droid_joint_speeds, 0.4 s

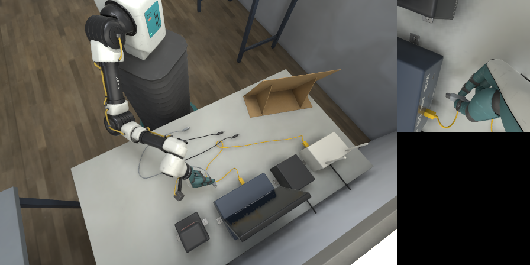R joints 15 36 96 45 -74 145, 560 -396 877, 80 48 -35, -18 -36 -92, 0, tips 16 38 124, 16 57 125, 7 45 62, -10 43 56, -22 42 51. Torso joints 342. Base. Camera 560 -522 1682, -18 34 -92, 88 48 1

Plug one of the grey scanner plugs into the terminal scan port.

[-0.19, 0.05, -0.09, 0.37, 0.51, 0.07, 1.00, 0.000, -0.008, 0.004, -0.002, 0.009, 0.005, 0.000, 0.000, 0.000, 0.000, 0.000, 0.000, 0.000, 0.000, 0.000, 0.000, 0.000, 0.000, 0.000]
